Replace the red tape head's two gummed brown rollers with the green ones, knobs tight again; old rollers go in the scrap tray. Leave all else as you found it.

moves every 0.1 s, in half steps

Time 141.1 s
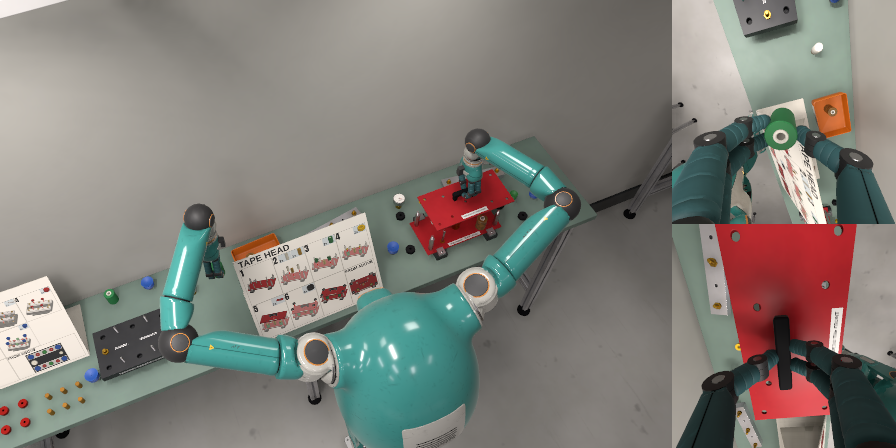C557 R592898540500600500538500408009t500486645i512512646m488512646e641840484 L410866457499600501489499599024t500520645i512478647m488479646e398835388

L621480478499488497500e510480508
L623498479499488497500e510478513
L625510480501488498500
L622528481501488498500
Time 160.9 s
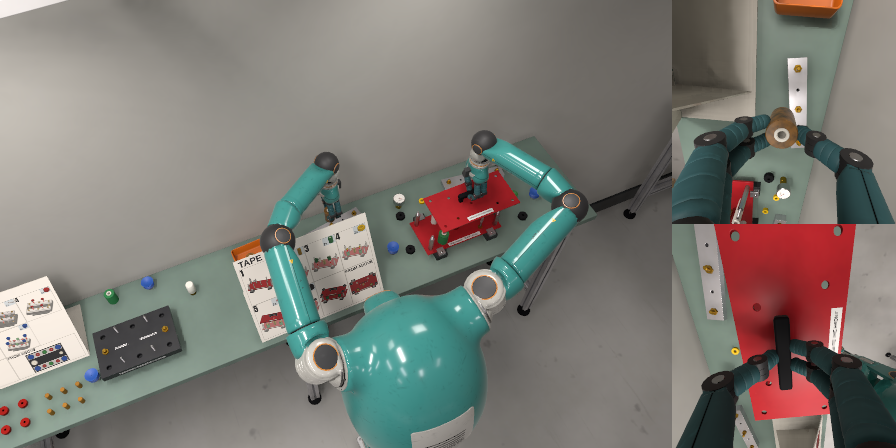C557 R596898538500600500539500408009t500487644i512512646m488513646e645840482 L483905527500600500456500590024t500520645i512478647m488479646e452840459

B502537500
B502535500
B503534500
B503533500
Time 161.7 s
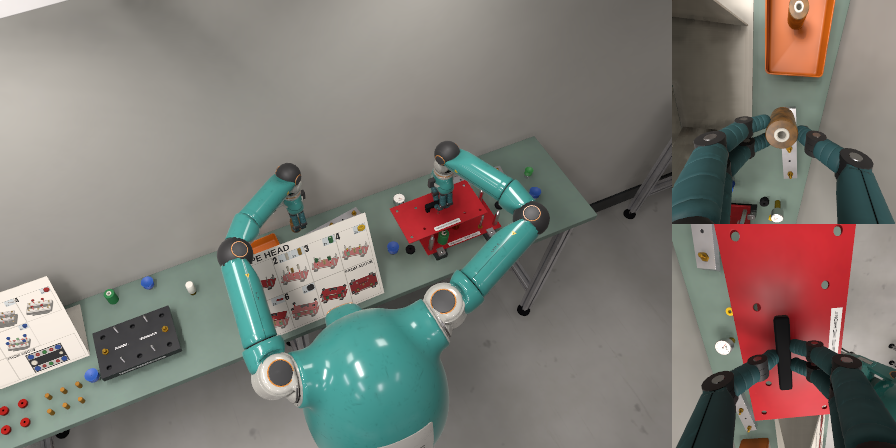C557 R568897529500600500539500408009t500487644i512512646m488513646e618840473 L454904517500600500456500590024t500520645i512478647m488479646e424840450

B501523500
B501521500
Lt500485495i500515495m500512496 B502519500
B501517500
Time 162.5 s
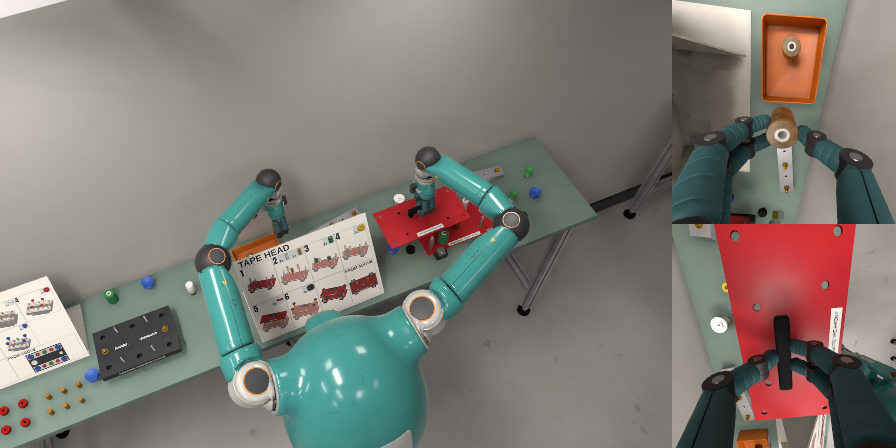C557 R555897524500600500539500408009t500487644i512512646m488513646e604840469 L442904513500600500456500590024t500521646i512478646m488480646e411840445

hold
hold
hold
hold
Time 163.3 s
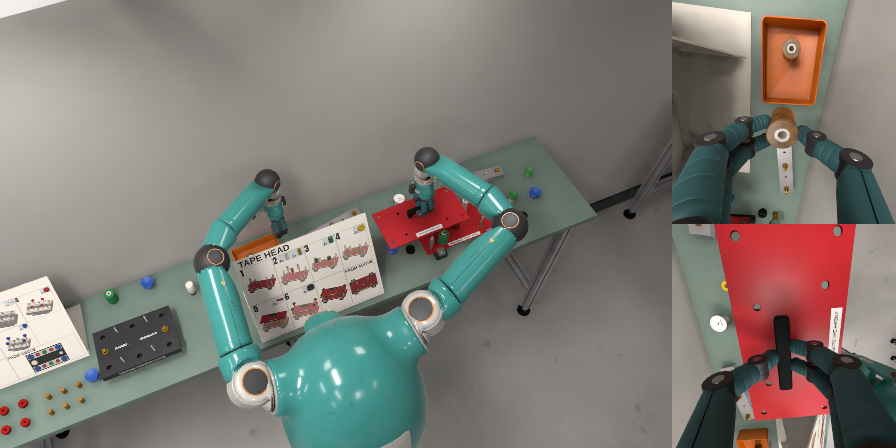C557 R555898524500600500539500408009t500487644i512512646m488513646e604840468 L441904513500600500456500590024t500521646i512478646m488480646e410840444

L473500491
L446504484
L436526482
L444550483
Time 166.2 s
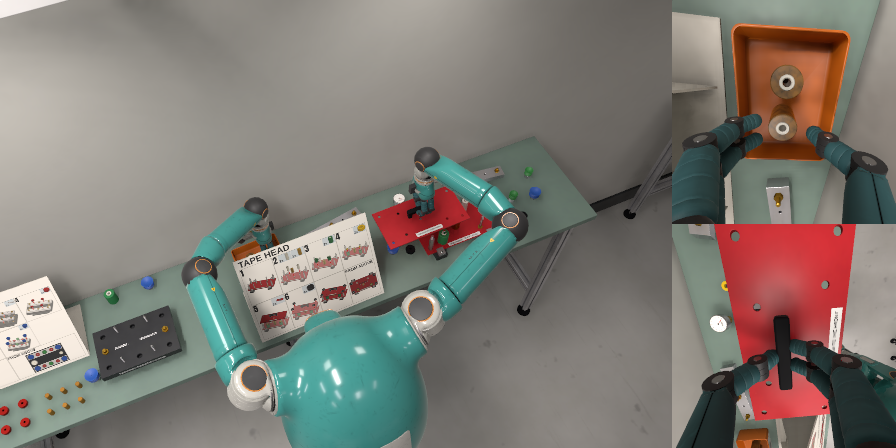C557 R555898524500600500539500408009t500487644i512512646m488513646e604840468 L428933509500600501456499590048t500533646i512468647m488469646e399853443

L493428495497508503500t500504500i500496500
L468418489496516505500
L435424479497524507500
L405452469496526509500
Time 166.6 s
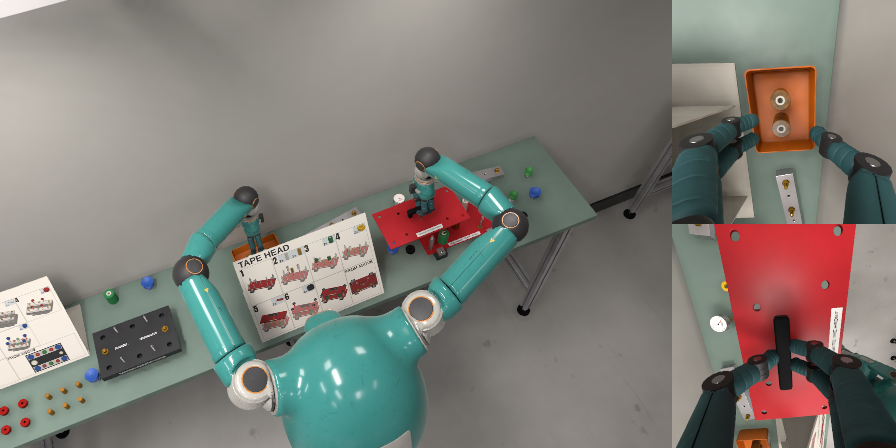C557 R555898524500600500539500408009t500487644i512512646m488513646e604840468 L419915506495600499469499595056t500537645i512464647m488465646e396845439

L388480462495528511500
L381496459495528511500e444486453
L380498461497528512500
L380498461498528510500
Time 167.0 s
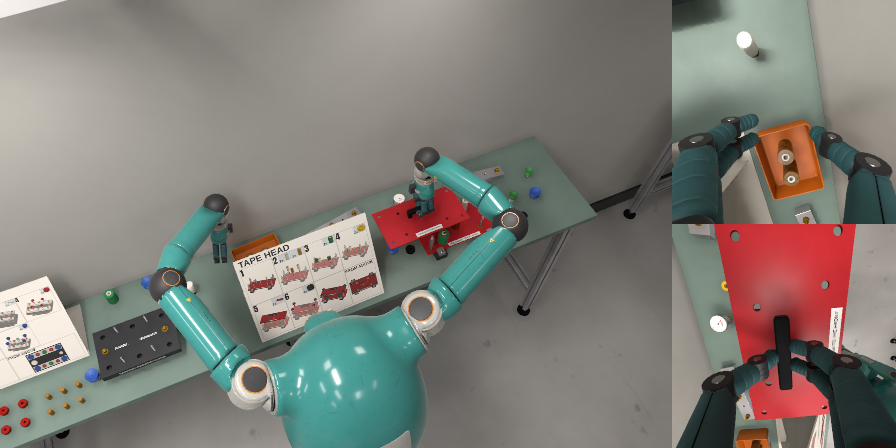C557 R555898524500600500539500408009t500487644i512512646m488513646e604841468 L393914497487599499490500600056t500537645i512464647m488465646e383841428

L378502460498526510500
L378500460500526511500
L380500461499528513500
L380500461499528513500
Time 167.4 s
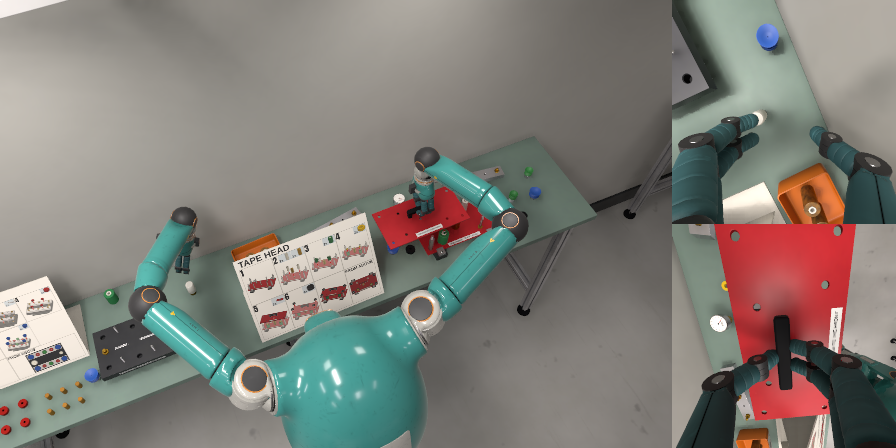C557 R555898524500600500539500408009t500487644i512512646m488513646e604841468 L367914489479598502511500599056t500537645i512464647m488465646e373842416

L378500460502528512500e466500442
L378500460502528510500e468500441
L379500458502528510500
L381504459502528512500
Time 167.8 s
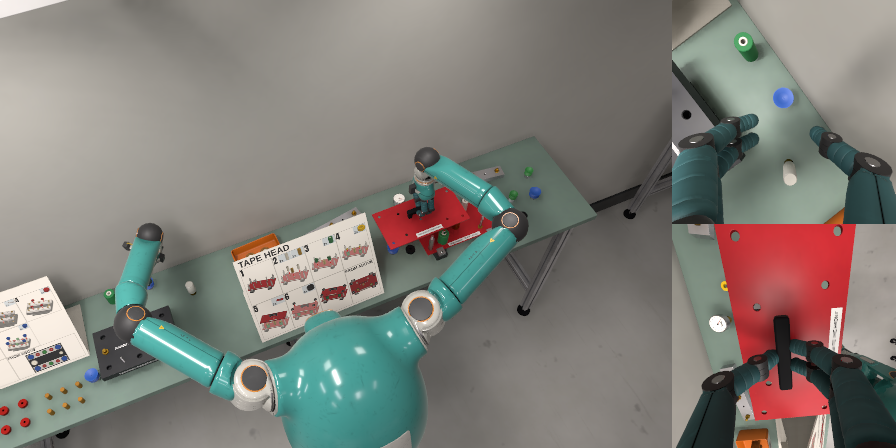C557 R555898524500600500539500408009t500487644i512512646m488513646e604841468 L340915480473596509531500595056t500537645i512464647m488464646e366843404

L380496461504528510500
L381500459504528510500
L382504460504528510500
L394512464505526509500
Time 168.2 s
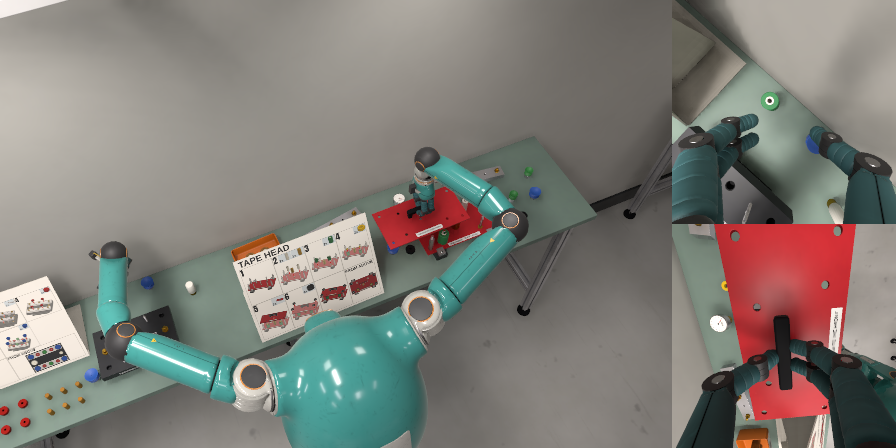C557 R555897524500600500539500408009t500487644i512512646m488513646e604840468 L317915473469593517548500588056t500537645i512464647m488464646e361846394

L412524472505524509500
L449540483504518506500
L483548495503510503500
L498534499501504503500
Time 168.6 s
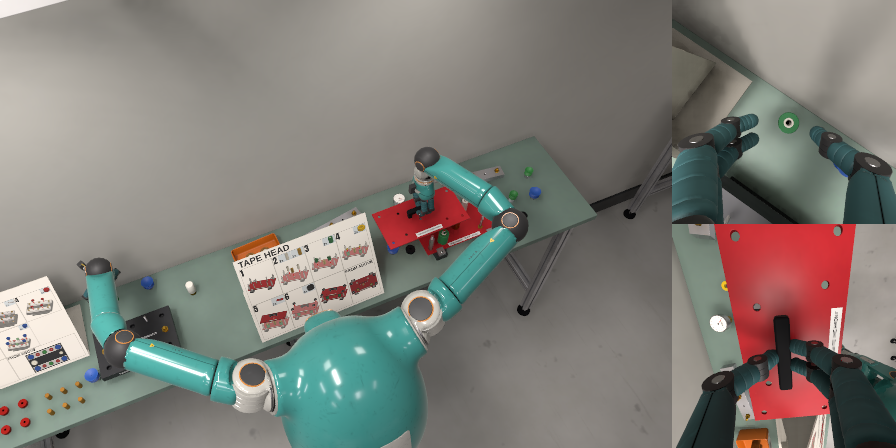C557 R555898524500600500539500408009t500487644i512512646m488513646e604841468 L305923469468592524559500581056t500537645i512464647m488464646e359852391

hold
hold
hold
L498518510t500496500i500504500m500504500
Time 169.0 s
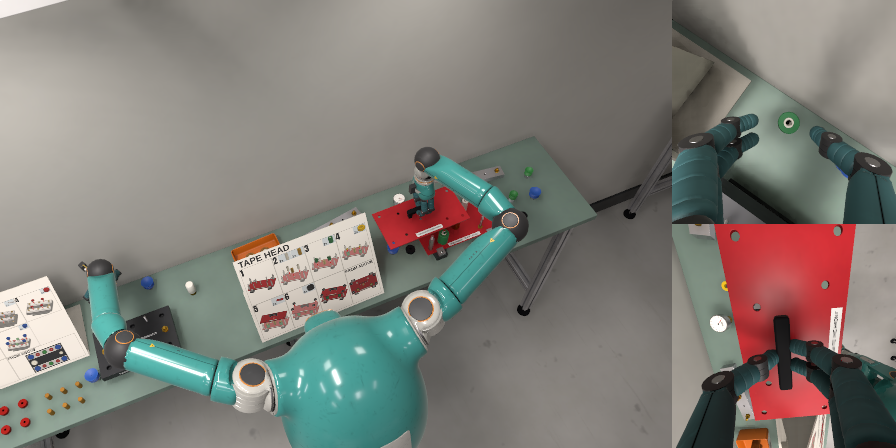C557 R555897524500600500539500408009t500487644i512512646m488513646e604840468 L305924469467591524559500580056t500537645i512464647m488464646e359853391

L496538520t500495500i500505500m500505500e507518531
L497552518t500495500i500505500e506522528
L499550508502500501500t500495500i500505500m500505500e502522516
L498544499t500495500i500505500m500505500
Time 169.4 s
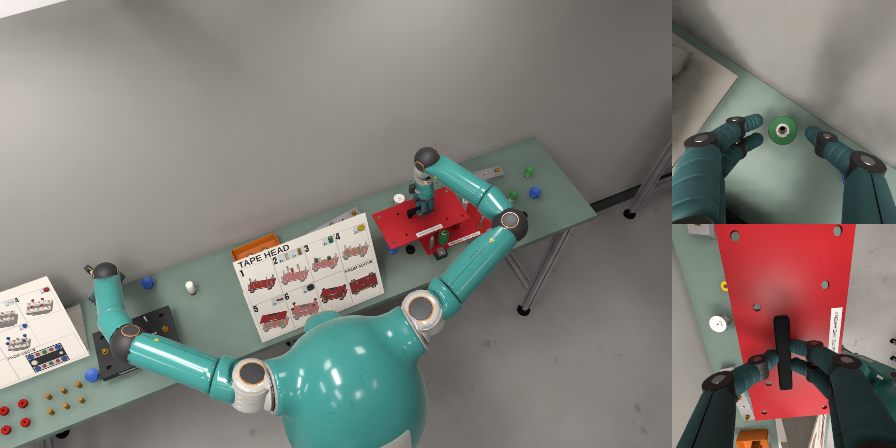C557 R555898524500600500539500408009t500487644i512512646m488513646e604841468 L305935472467591524559500580044t500531646i512470647m488470646e360857397

L497524501t500495500i500505500
L502520501t500495500i500505500m500504500
Lt500495500i500505500m500504500
Lt500495500i500505500m500504500
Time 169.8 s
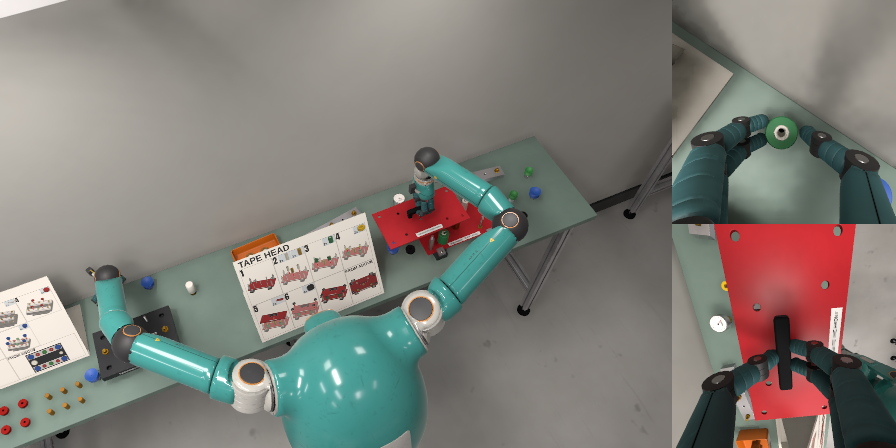C557 R555898524500600500539500408009t500487644i512512646m488513646e604840468 L305937473467591525559500580033t500525646i512476647m488475646e360859398

Lt500495500i500505500m500504500
L499500497t500495500i500506500m500504500
Lt500499500i500501500m500504500
Lt500497499i500503499m500502500
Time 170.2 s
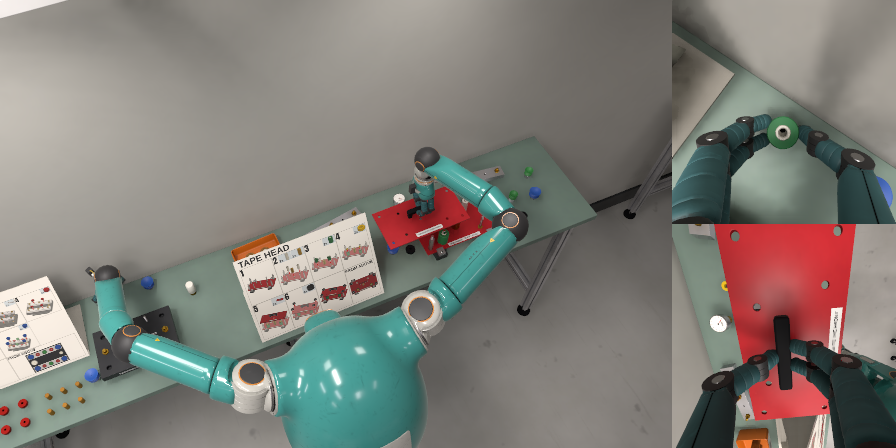C557 R555898524500600500539500408009t500487644i512512646m488513646e604840468 L304937472467591525559500580028t500523646i512478647m488478647e360859397

L500496500t500490496i500507497m500506498
L500480500t500484494i500512496m500510497
L501456498t500483493i500513495m500512496
L501428498t500484494
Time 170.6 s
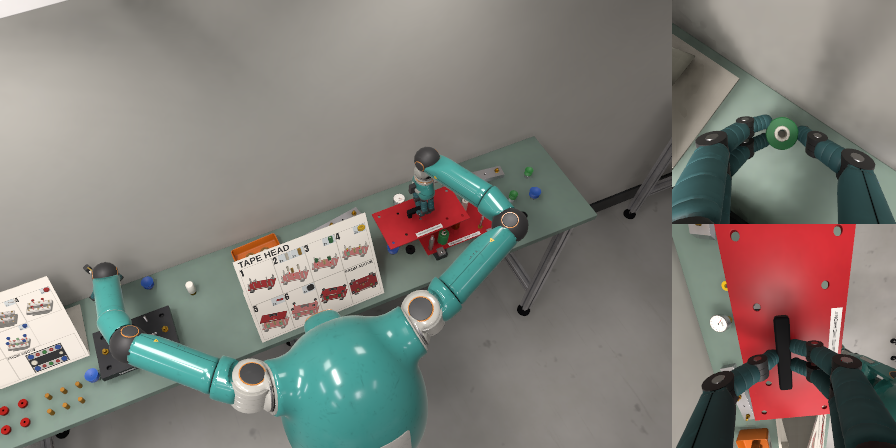C557 R554898524500600500539500408009t500487644i512512646m488513646e604840468 L305931472467591525559500580025t500521645i512479646m488478646e360857396

L501410498500504500500i500513496
L504392495498520499500
L513382495498536499500
L530380491500544500500
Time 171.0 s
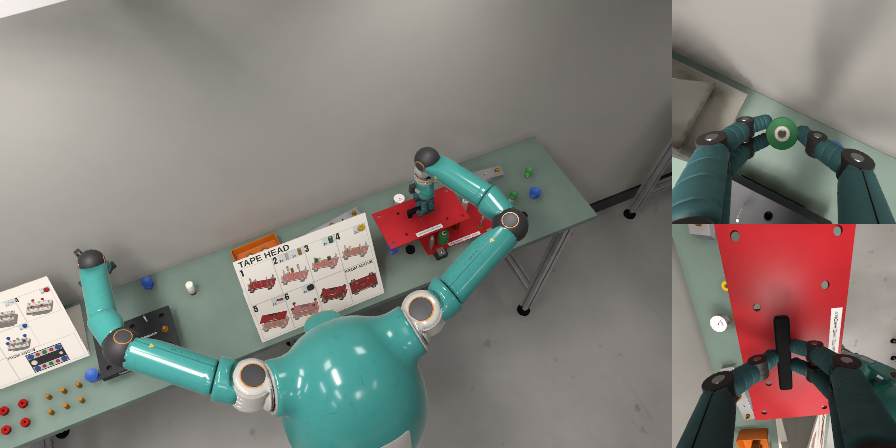C557 R555898524500600500539500408009t500487644i512512646m488513646e604840468 L306911472471591529570500571025t500521645i512479646m488478646e360848391

L547386487500546500500
L568400483501546498500
L586418480499546497500
L603442476498546499500
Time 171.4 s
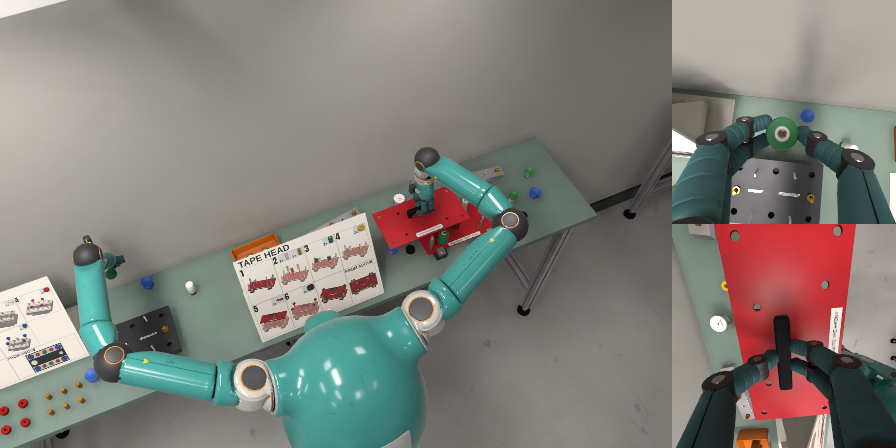C557 R555898524500600500539500408009t500487644i512512646m488513646e604840468 L320889469482591537590500544025t500521645i512479646m488478646e360841379

L614460476500546500500
L619480474500546500500e502488442
L622492473498546499500e507492451
L624498474499546497500e505494461
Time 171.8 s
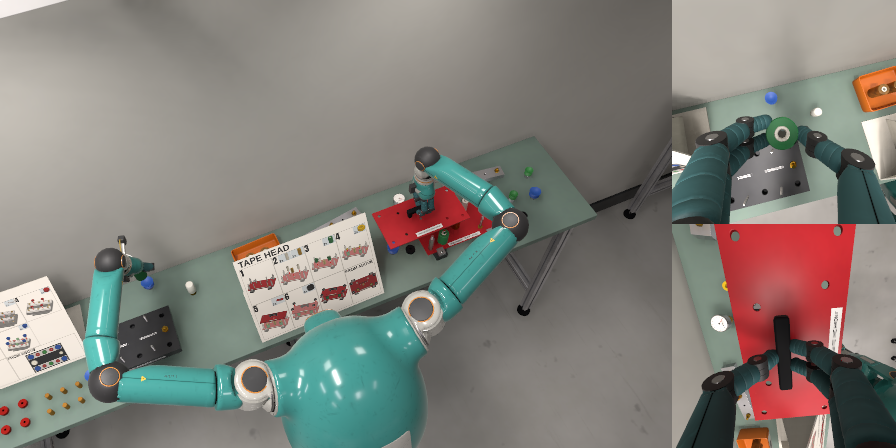C557 R555898524500600500539500408009t500487644i512512646m488513646e604840468 L349883463496591541600501506025t500521645i512479646m488478646e361838366

L624508474499546497500
L623498475501546498500
L624502474499546497500
L624504474499546497500
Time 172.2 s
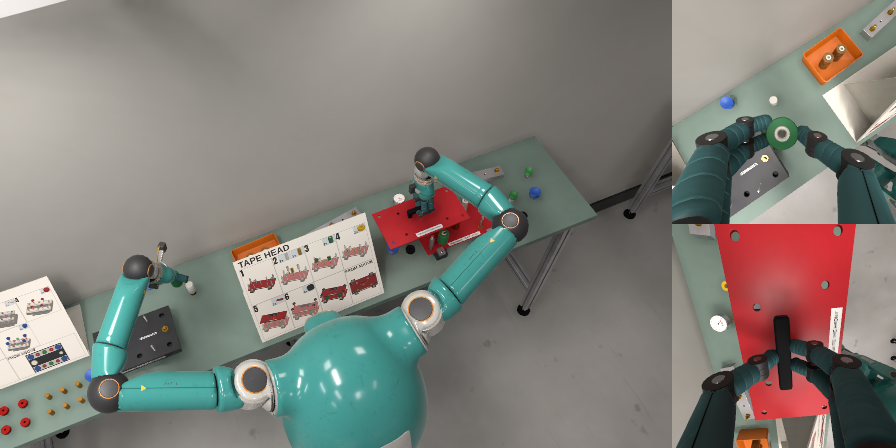C557 R555897524500600500539500408009t500487644i512512646m488513646e604841468 L376883457511591540596501472025t500521645i512479646m488478646e361838360

L623504475498546499500
L625502476498546499500
L625502476498546499500
L623500475499546497500e502486527
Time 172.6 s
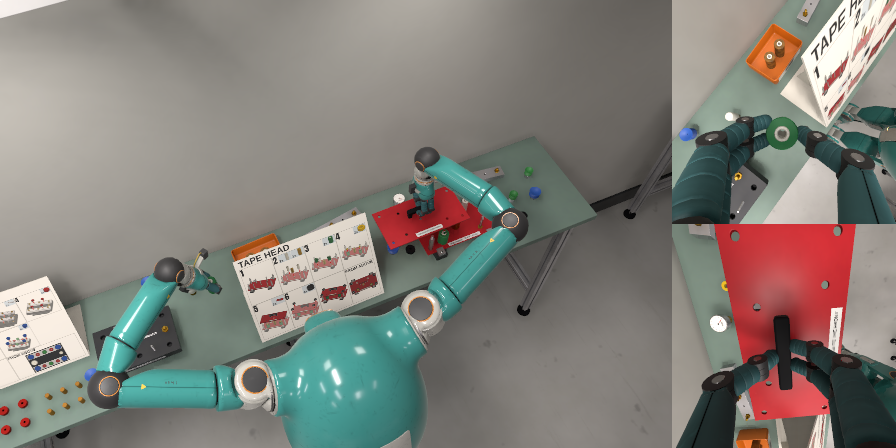C557 R555898524500600500539500408009t500487644i512512646m488513646e604841468 L399883452521591535584501445025t500521645i512479646m488478646e361837362

L623502475499546497500e505478539
L623502475498546499500e504480552
L620508476500546500500
L604530480501542498500
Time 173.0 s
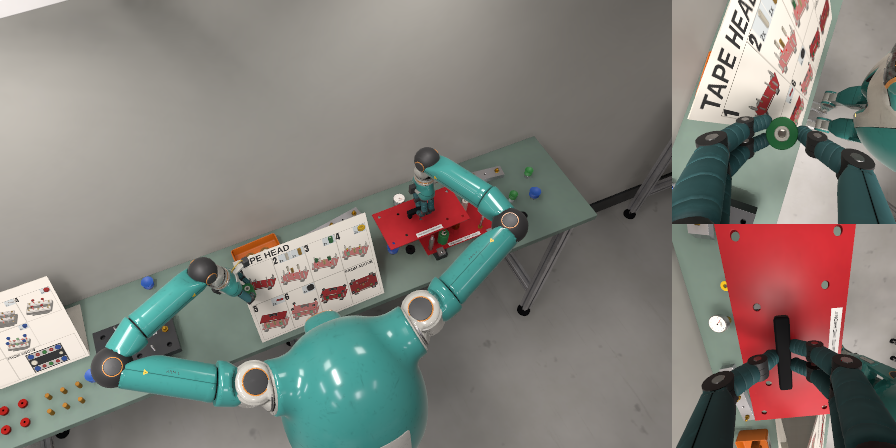C557 R555898524500600500539500408009t500487644i512512646m488513646e604841468 L429885446533592524557501418025t500521645i512479646m488478646e362833373

L580548486501538498500
L547558491498532499500
L519554495498524499500
L505534498
